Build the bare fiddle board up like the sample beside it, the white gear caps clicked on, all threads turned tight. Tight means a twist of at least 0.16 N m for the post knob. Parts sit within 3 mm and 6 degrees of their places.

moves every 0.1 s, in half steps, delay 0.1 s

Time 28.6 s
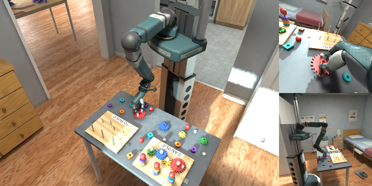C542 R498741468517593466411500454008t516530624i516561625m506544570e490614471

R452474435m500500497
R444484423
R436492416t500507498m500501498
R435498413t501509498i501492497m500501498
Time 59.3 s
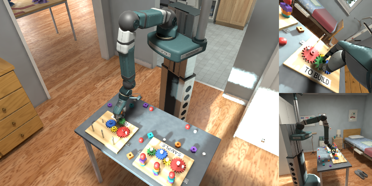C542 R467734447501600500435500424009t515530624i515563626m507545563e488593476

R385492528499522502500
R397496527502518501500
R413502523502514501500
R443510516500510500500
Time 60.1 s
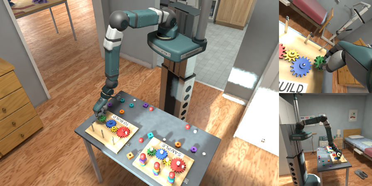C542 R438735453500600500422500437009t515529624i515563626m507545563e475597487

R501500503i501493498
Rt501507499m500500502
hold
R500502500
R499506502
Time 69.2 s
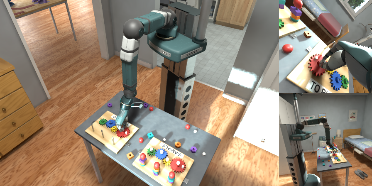C542 R474741433500600500444501417004t515534624i515561625m507544563e494601470

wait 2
R500502500t501505499i501495499
Rt500499500i500499500
R500502500t500498500i500502500
R500500500t500496500i500504500
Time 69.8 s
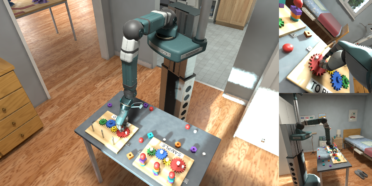C542 R474741433500600500444500417005t515533625i516562626m507544563e493601470

R500488500t500489500i500511500m500500502
R504474500499498502500t500486500i500513500m500497504
R521470496499492502500t500490500i500509500m499499508
R544478493501486503500m499499507
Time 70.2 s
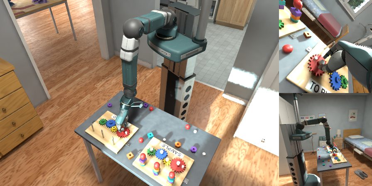C542 R474739432500600500445500417019t515523625i515571626m507544565e494599470

R574494484503474508500m500501506
R599508482504462511500m500501504
R611512481505456513500
R609512480504454515500
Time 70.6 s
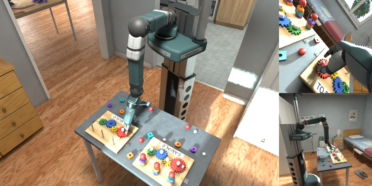C542 R487737430495600501461499408025t515518625i515575626m506543573e502597466

R606514481503454514500
R606514481502454516500
R609512480500454515500
R608514482500454515500
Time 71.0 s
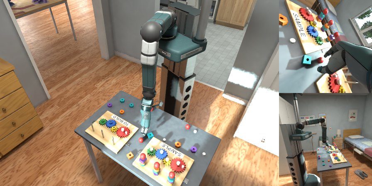C542 R509740427483599500494499400026t515518625i516575626m506543574e517599459

R608514482501456513500
R604512482500460511500
R582510488499470508500
R556506492500480504500
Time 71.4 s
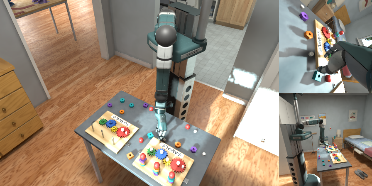C542 R530742423474596493525500403026t515518625i516575626m506543574e533602456

R528502495
hold
hold
hold
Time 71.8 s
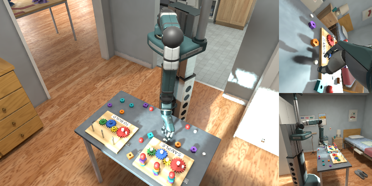C542 R537743422473596491534501406026t515518625i516575626m506543574e538603455

R500514500t500506500i500495500
R499530502
R499538502t500506500i500495500
R500536500t500505500i500494500
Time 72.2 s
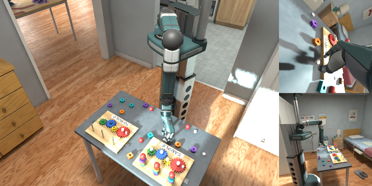C542 R537747422473596491534501406019t515523625i516571626m506543574e538606455

R500528500t500505500
R502516501t500505500i500494500
R500508500t500505500i500494500
R500502500t500505500i500494500
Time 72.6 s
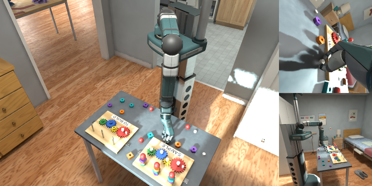C542 R537752422473596491534500406011t515529625i516565626m506543574e538612454

Rt500506500i500494500
R499502502500500500500t500506500i501493500
Rt500502499i501496499
Rt500506498i501492497m500500499
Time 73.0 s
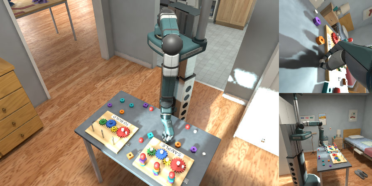C542 R537752421473596490534500406005t515532625i515562627m506543574e538612454

Rt501510497i502489496m500500497
R499500502t501512496i502488496
R499488502m500500497
R495476502t501510497i501490497m500500497
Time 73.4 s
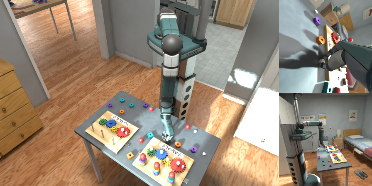C542 R537752422473596490534500406004t515533625i516560626m506544571e538612454

R483462504500504500500t501506498i501493498m500500497
R466456509500508500500t501506499i500494499m500500497
R441460511500514500500m500500497
R417470516500520500500
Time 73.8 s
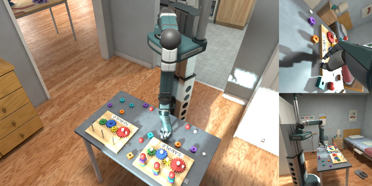C542 R532744423472596491530500405005t515532625i516561626m506544568e536605455

R400480520500524500500i501494498
R395486522500526500500
R392488523500526500500t501507498i501493498
R392490523500526500500t501508498i501492498
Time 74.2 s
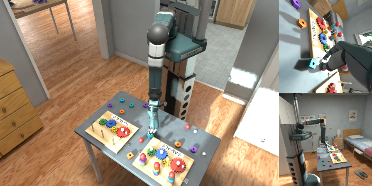C542 R512740427472596496513500401005t515532625i515561626m506544566e522601457

R389490524500526500500t501509497i501491497m500500499
R389488524500526500500t501510497i501490497m500501498
R389488524500526500500t501511497i502489497
R390488522500524500500t501512496i502489496m500501498
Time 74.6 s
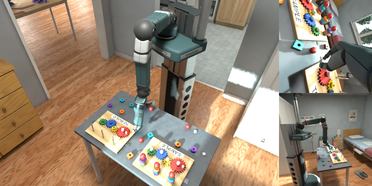C542 R490738431472596502493500400005t515532625i515560626m506545565e507598463

R389488524500524500500m500500498
R393490525500522500500
R405496522500520500500
R422502518499516502500
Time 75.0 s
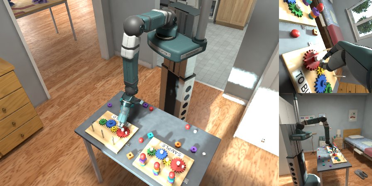C542 R469736436473596507476500403005t515533624i516560626m506545563e494597470

R449510513
R473516508502504501500t501508498i501492498
R489512504t501505499i501494499m500500501
Rm500500502
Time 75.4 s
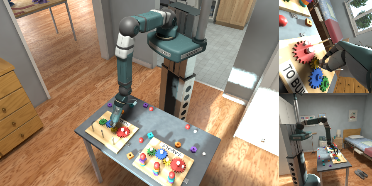C542 R459738438473596509470501404005t515533624i516561626m506545563e489599474

Rt501506499m500499503
hold
R500502500
R500504500
R498506499
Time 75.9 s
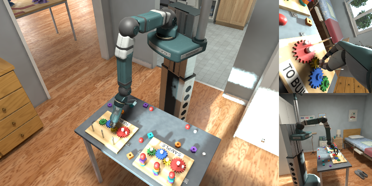C542 R459738438473596509470501404005t515532625i516561626m507544566e488600474

R498508499
R499510502
R500510500
R500508500
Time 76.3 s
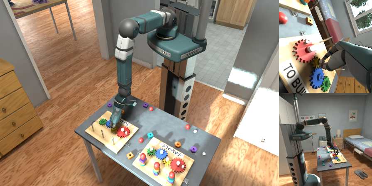C542 R459740438473596509470501404005t515532625i516561626m507544566e488602474

R500506500
hold
Rt501508498i500493498
Rt501509497
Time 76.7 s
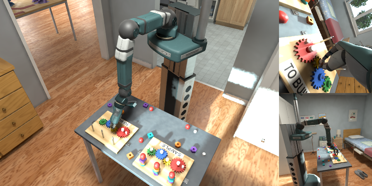C542 R459741438472596509470501404005t516532625i516560626m507544566e488603473

Rt501507498i501494498m500500499
R498502499t500502499i500498499m500500499
R498504499t500499500i500501500m500500501
Rt500497500i500504500m500500501
